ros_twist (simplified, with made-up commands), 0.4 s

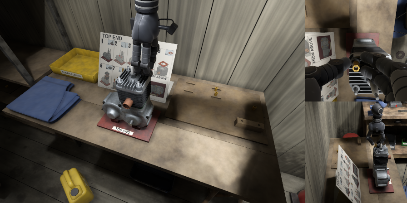R 562 125 300, 0 1 -100, -98 19 0, 17, tips 0 -21 176, 15 17 177, -15 20 179. Base. Camera 133 15 606, 66 15 -74, 21 -98 0

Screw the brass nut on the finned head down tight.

twist: {linear: {x: 0.011, y: 0.005, z: 0.001}, angular: {x: 0.00, y: -0.02, z: 1.66}}
gripper: {position: 0.018}
thumb: {thumb_x: 0.000, thumb_y: 0.000, thumb_z: 0.000}
index: {index_x: 0.000, index_y: 0.004, index_z: 0.001}
middle: {middle_x: 0.000, middle_y: 0.001, middle_z: -0.003}
cmd_vel: {linear: {x: 0.000, y: 0.000}, angular: {z: 0.000}}
